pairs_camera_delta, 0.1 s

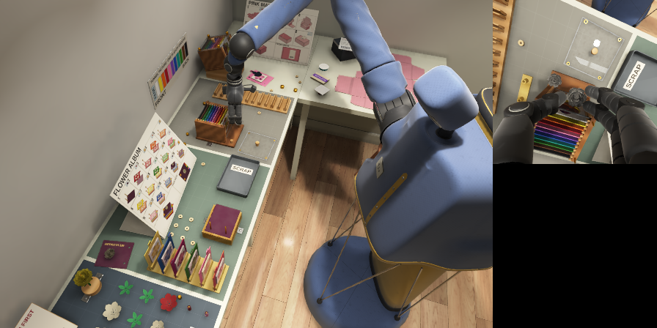R -45 -208 1527, 0 64 77, -1 77 -64, 30, tips 0 -26 176, 15 27 178, -15 26 178. Base. Camera 1204, 1 -62 -78

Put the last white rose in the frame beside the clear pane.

position x=-8 y=+36 z=+0 rotation rx=-0.1 ry=+5.2 rz=+7.3 grip=-15 thumb thumb_x=+0 thumb_y=+2 thumb_z=-1 index index_x=+0 index_y=-2 index_z=-1 middle middle_x=+0 middle_y=-2 middle_z=+0 | base forward=+0 left=+0 turn_left=+0.0
